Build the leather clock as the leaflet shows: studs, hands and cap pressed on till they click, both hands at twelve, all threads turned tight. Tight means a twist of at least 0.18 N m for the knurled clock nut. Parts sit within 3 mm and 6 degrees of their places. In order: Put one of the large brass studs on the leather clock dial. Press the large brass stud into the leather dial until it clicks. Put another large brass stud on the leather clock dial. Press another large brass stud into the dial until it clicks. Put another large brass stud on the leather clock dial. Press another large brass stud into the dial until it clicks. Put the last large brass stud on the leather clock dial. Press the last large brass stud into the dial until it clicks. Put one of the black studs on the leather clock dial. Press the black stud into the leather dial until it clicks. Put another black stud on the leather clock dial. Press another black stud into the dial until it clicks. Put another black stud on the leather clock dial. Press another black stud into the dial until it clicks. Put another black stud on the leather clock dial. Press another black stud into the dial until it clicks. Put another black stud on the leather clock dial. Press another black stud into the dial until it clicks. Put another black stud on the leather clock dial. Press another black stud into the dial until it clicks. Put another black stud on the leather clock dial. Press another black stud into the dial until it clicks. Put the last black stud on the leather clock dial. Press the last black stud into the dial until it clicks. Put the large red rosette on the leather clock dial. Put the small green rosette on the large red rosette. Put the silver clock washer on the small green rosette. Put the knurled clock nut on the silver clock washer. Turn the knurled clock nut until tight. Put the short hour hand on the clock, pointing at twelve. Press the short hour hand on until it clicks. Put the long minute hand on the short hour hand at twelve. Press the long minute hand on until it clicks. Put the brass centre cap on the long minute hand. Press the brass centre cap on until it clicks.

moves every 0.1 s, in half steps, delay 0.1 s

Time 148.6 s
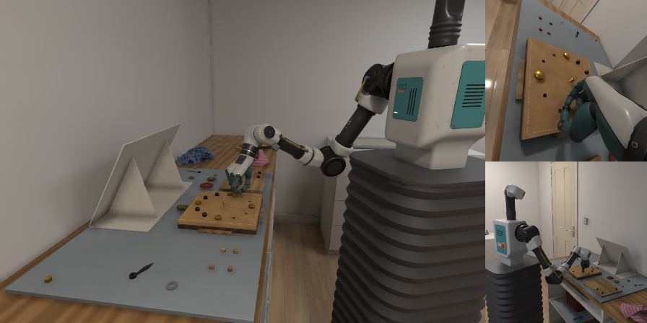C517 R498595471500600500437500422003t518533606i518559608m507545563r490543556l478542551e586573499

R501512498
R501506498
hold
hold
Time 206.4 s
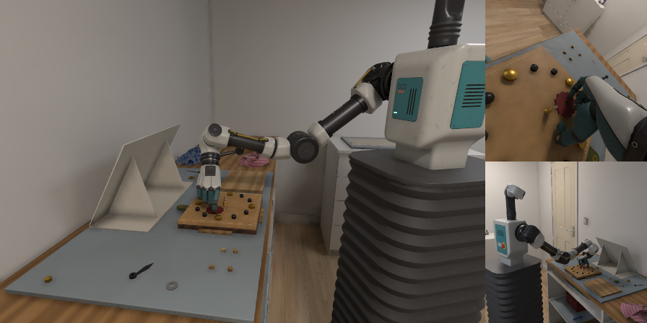C517 R477598448499600500507500400035t515512611i515582612m506544574r490540566l478539560e551552472

hold
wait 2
R502494497499494502500
R503490495498488506500
R503490492495478511500
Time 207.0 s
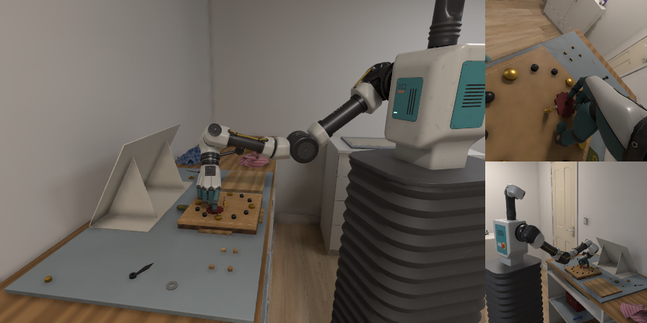C517 R477597448499600500509500400035t515513611i515581612m506544574r490540566l478539560e550552472

R504494491495470514500
R504496491495462518500
R503496488494458520500
R503496488494458520500
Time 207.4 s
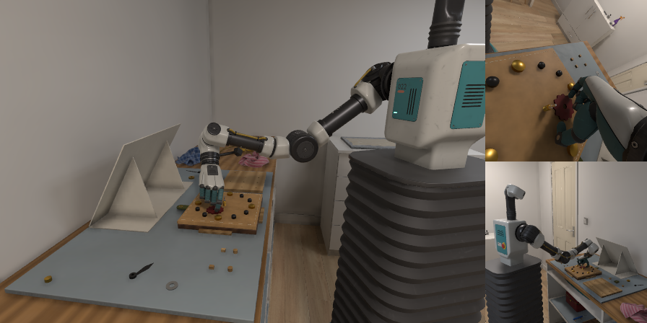C517 R477597446489599495531499405035t515513611i515581612m506544574r490540566l478539560e550551471

R505496489494464515500
R504498493497472512500
R503498495497480508500
R502502497498488506500
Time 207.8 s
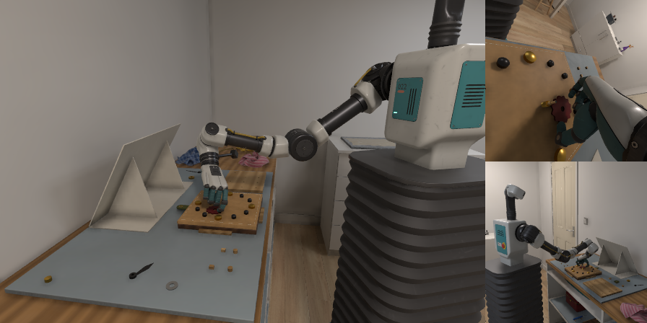C517 R476597444481597488552500414035t515513611i515581612m506544574r490540566l478539560e549549470

R502508497
R503514499
R503514499t500501500
Rt501503500i501497500m500500499r500500499l501500499
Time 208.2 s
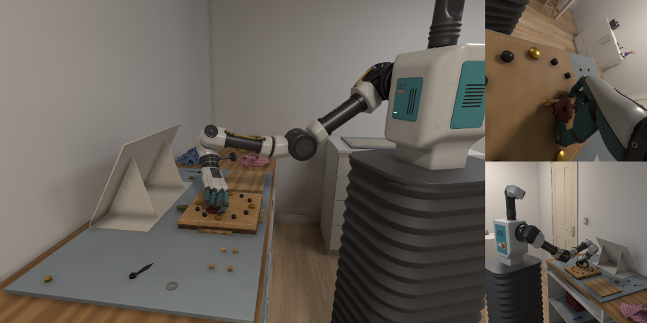C517 R476599444479597486555500416035t515513611i515581611m506544574r490540566l478539560e548549469

R503508499t501507499i501494499m500500497r500500497l501500497
Rt501508499i501492499
Rt501506499i501493499m500500497r500500497l501500497
Rt500503500i500496500m500500497r500500497l501500497
Rm500500497r500500497
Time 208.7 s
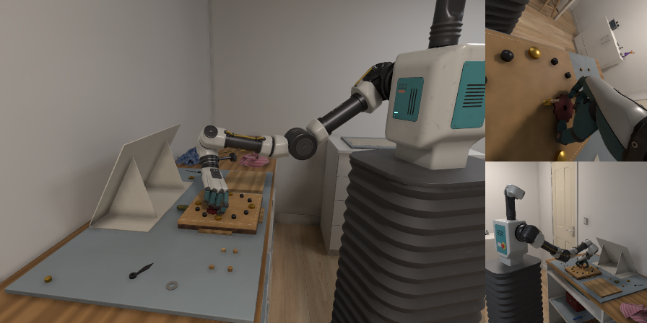C517 R476599444479597486555500416031t515516610i515579610m506544571r490540563l479539557e548548469

Rm500500497l500501498
hold
Rr500501499
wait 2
R503502502
R503498502
R504494501
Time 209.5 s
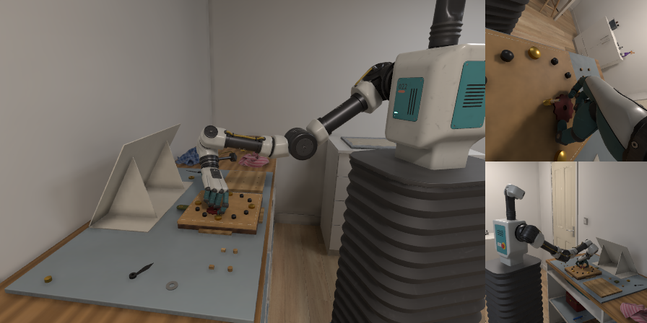C517 R476599444479597486555500416031t515516610i515579610m506544568r490541560l479540554e548549469

R503490499
R504484498
R503480499t501504499i500496499m500500499r499501499l500501499
R504484498500498500500t501505499m500501498r499501498
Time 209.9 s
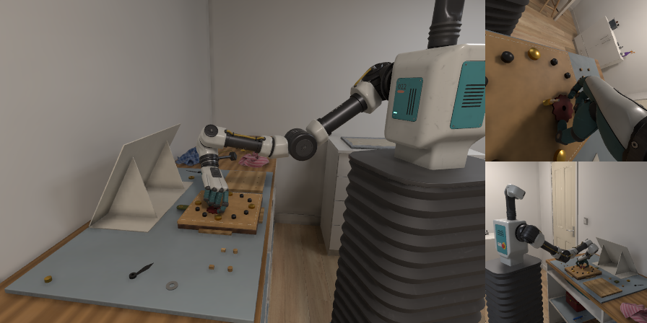C517 R476598444479597487555500416030t515516610i515578611m506544568r490541560l479540554e548549469

R503490499i501495499m500500497l500501498
Rm500500497r500501498
Rm500501498r500501498l500501498
Rm500501498
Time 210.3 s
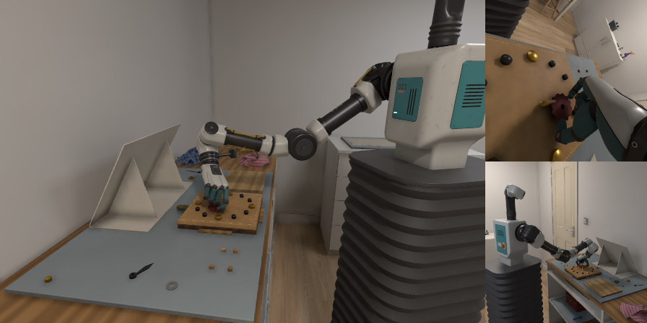C517 R477596444480597486555500417029t515517610i516578611m506544565r490542558l478541552e548549470

R503488499r500501498
R503474499
R503464499t501503498i501497498
R504460498t501505496i501495496
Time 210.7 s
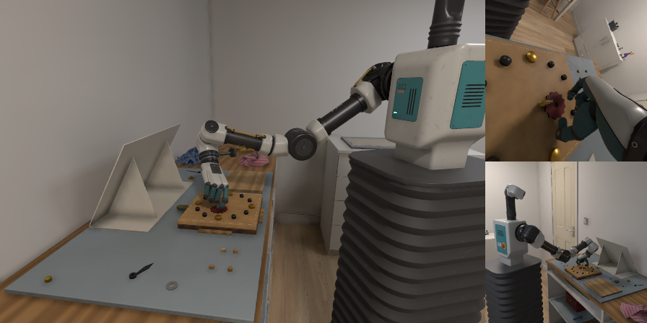C517 R477594444480597486555500417024t516520609i516573610m506545563r490543556l478542551e548549470

R504464501500502500500t501497497i501493498m500499512r500497510l501497509
R506478502t500501499
Rt500501500i500496501
Rt500502500i500496500m500500503
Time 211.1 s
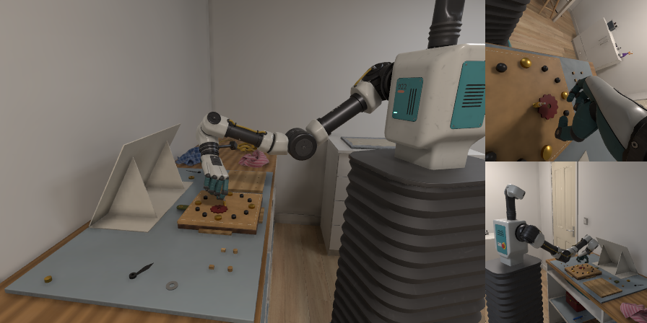C517 R477588445479597487554500416019t517521606i517567607m506543572r490540563l479539557e548549470

Rt501504500i501495500
Rt501505500i501495500
Ri501495500
Rt500504500i500495500
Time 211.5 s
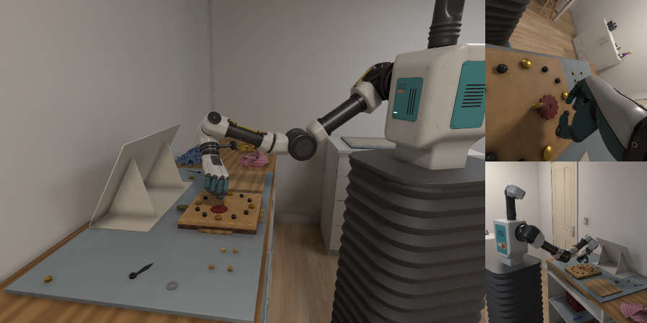C517 R477588445480597487554500416011t517526607i518562608m506543575r490540566l479539560e548549470

Rt500504500i500495500
Rt500504500i500495500
Rt500504500i500495500
Rt500504500i500495500
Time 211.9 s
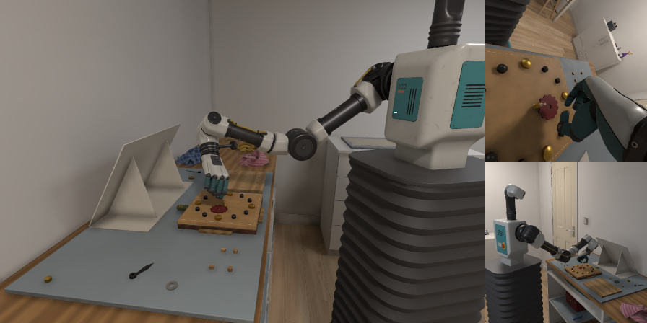C517 R477588445480597487554500416004t517531607i518557608m506543575r490540566l479539560e548549470

Rt500504500i500496500
Rt500501500i500502500
R504498498502504497500t500488500i498519500
R506502499503512492500t497478504i496529504
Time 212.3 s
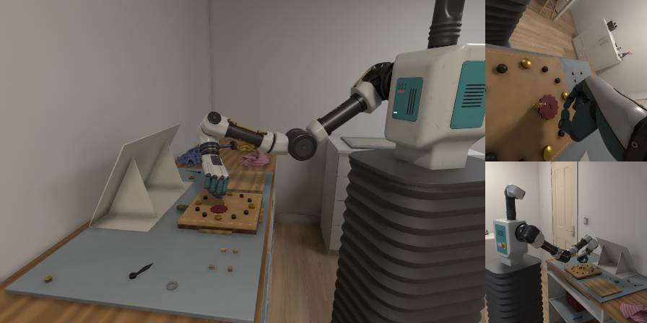C517 R477588445480597487554500416000t517536607i519552608m507543574r490540566l479539560e548549470

R507506500506520487500t497481505
R511512502508528481500t498487504
R511514502509530480500
R511514502509532480500t500497500
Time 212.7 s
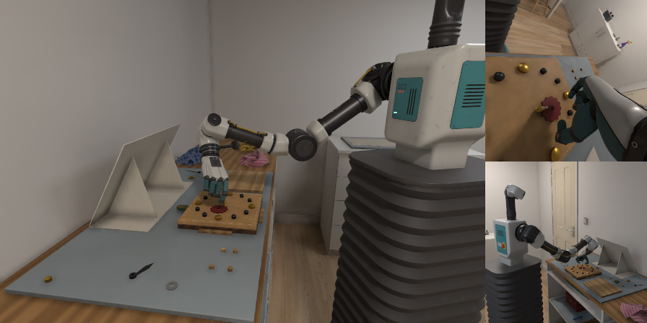C517 R478590445486599492544499410032t515515611i515580612m506543575r490540566l479539560e549550470

R509512501510528482500i500501500
R507512500507522486500
R506514499504514491500
R503518499
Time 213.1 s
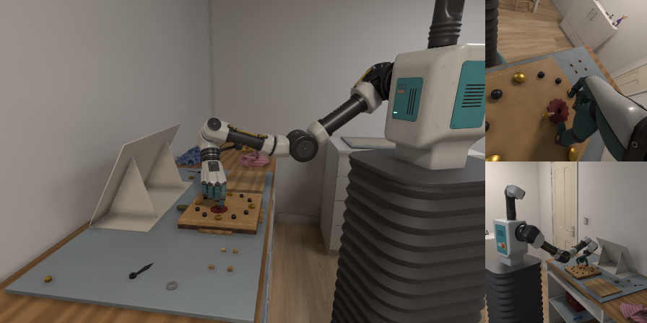C517 R480593446498600499526500404035t515512611i515581612m506543575r490540566l479539560e549550470

R503514499
R503506499
hold
hold
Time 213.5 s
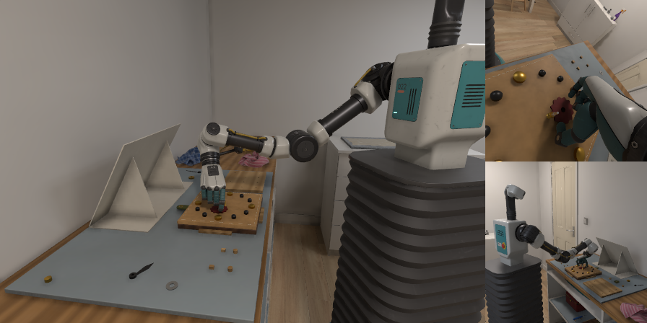C517 R480597446500600500523500403035t515512611i515582612m506543575r490540566l479539560e549550470

R504502498
R504508498
R503510499
R501506498
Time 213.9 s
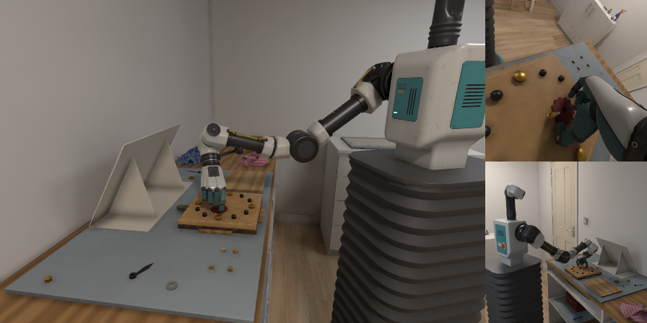C517 R480598446500600500524500403035t515512611i515582612m506543575r490540566l479539560e550551470

hold
Rt500502498i500499499
R503500499t500504500i500497500m500500499l500500499
R503502499t501506499i501494499m500500497r500500497l500500497
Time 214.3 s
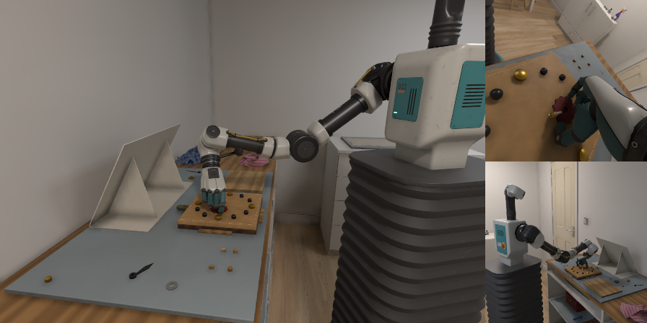C517 R480599446500600500524500403035t515512611i515581612m506543575r490540566l479539560e550550469

Rl501500497
Rm500500497r500500497
R503502499t500503500m500500497r500500497l501501497
R503504499m500500497
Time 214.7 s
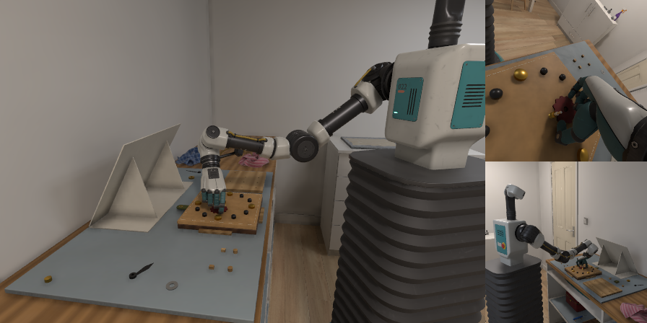C517 R480599446500600500524500403031t515515610i516579611m506544571r490540562l479539556e549550470

Rm500500497r500501498
hold
Ri500497500m500501498r500501499l500501499
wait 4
R503500499
R503494499
R502488497
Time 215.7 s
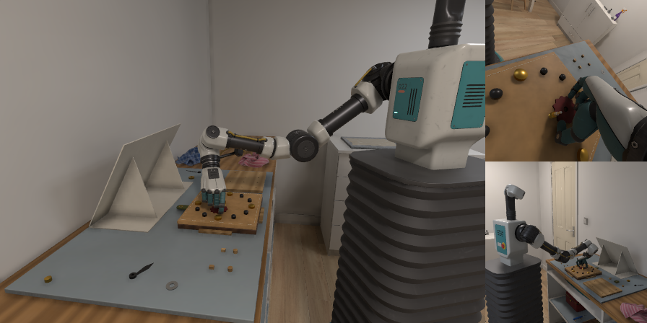C517 R480599446500600500524500403032t515515610i515579611m506545567r490541560l479541554e549550469

R502482497
R502470497t500504499i500496499m500500499r500501499l500500499
R502460497m500500498r500501498
R503454499t500505499i501495499m500500497l500501498
